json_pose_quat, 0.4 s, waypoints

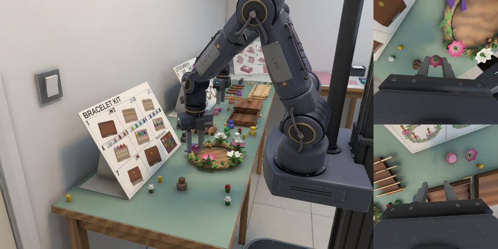R 449 -401 101, 3 0 -100, -20 -98 -1, 39. L 397 174 109, 0 1 -100, -77 -64 -1, 30. Base. Camera 111 1046 549, 32 -88 -36, -94 -34 -1
{"right": {"position": [0.449, -0.401, 0.101], "rotation": [0.003, -0.995, 0.102, -0.017], "gripper": 0.039}, "left": {"position": [0.397, 0.174, 0.109], "rotation": [0.003, -0.904, 0.427, 0.001], "gripper": 0.030}, "base": [0.000, 0.000, 0.000]}

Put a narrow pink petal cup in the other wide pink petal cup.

{"right": {"position": [0.473, -0.494, 0.095], "rotation": [0.001, -0.986, 0.168, -0.004]}, "left": {"position": [0.364, 0.121, 0.106], "rotation": [0.000, -0.922, 0.386, 0.001], "gripper": 0.028}}
